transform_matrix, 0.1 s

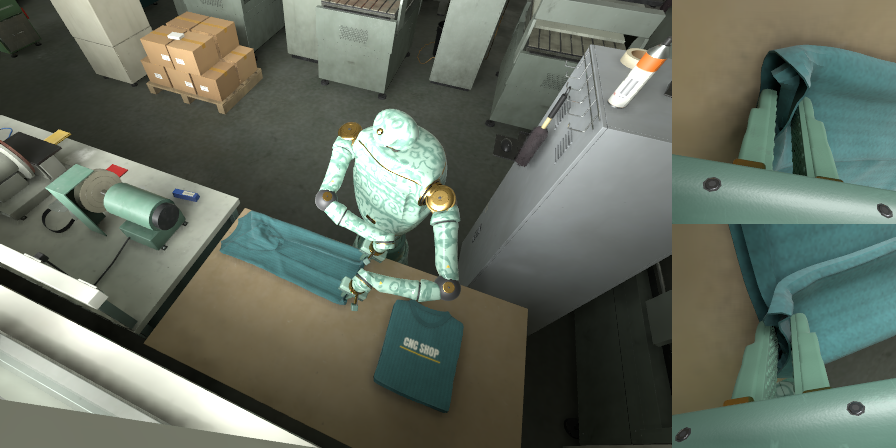R 285 99 26, 14 -31 -94, 40 -85 34, 12. L 469 170 23, 14 -29 -95, 42 -85 32, 13. Base. Camera 877 520 1283, -40 -42 -81, -74 67 2
right matrix: 0.906 0.400 0.139 0.285 0.423 -0.852 -0.307 0.099 -0.005 0.337 -0.942 0.026; gripper: 0.012
left matrix: 0.898 0.418 0.140 0.469 0.440 -0.850 -0.289 0.170 -0.002 0.321 -0.947 0.023; gripper: 0.013
base: 0.000 0.000 0.000

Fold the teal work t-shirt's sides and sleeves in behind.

right matrix: 0.906 0.406 0.121 0.285 0.424 -0.869 -0.256 0.100 0.001 0.283 -0.959 0.027; gripper: 0.019
left matrix: 0.898 0.423 0.123 0.469 0.440 -0.865 -0.242 0.171 0.004 0.272 -0.962 0.025; gripper: 0.023
